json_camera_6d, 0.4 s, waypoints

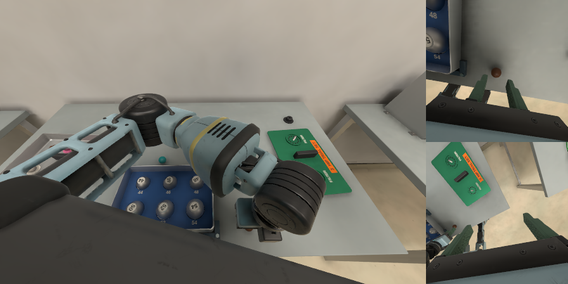R 461 5 173, 0 63 78, 97 19 -16, 110. L 102 202 355, 0 63 78, 100 1 0, 41. Base. Camera 1288, 0 -63 -78
{"right": {"position": [0.461, 0.005, 0.173], "rotation": [0.246, -0.753, 0.610, 0.969, 0.191, -0.155], "gripper": 0.110}, "left": {"position": [0.102, 0.202, 0.355], "rotation": [0.009, -0.777, 0.630, 1.000, 0.010, -0.002], "gripper": 0.041}, "base": [0.000, 0.000, 0.000]}

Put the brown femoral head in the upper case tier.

{"right": {"position": [0.461, 0.005, 0.173], "rotation": [0.246, -0.753, 0.610, 0.969, 0.191, -0.155], "gripper": 0.110}, "left": {"position": [0.100, 0.232, 0.394], "rotation": [0.011, -0.776, 0.631, 1.000, 0.008, -0.007], "gripper": 0.041}, "base": [0.000, 0.000, 0.000]}
